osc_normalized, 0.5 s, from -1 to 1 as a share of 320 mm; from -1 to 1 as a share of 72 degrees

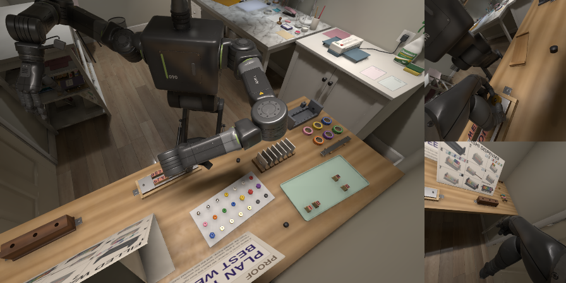R 318 -400 241, 0 0 -100, 100 0 0, 94, tips 15 -12 123, 19 106 124, 4 88 124, -13 95 123, -28 100 104. L 351 73 22, -4 0 -100, 100 3 -4, 10, tips 23 -30 107, 17 -64 108, 6 -45 62, -10 -43 56, -22 -41 51. Base. Camera 721 218 694, -58 -9 -81, -15 99 0

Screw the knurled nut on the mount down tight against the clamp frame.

[0.000, 0.000, 0.000, 0.000, 0.000, 0.000, -0.51, 0.000, 0.000, 0.000, -0.004, 0.000, 0.000, 0.007, -0.048, -0.111, 0.007, -0.091, -0.148, 0.015, -0.145, -0.143, 0.000, 0.000, 0.000, 0.000, 0.000, 0.000, 1.00, -0.003, 0.000, -0.003, 0.000, 0.000, 0.000, 0.000, 0.000, 0.000, 0.000, 0.000, 0.000, 0.000, 0.000, 0.000, 0.000, 0.000, 0.000]
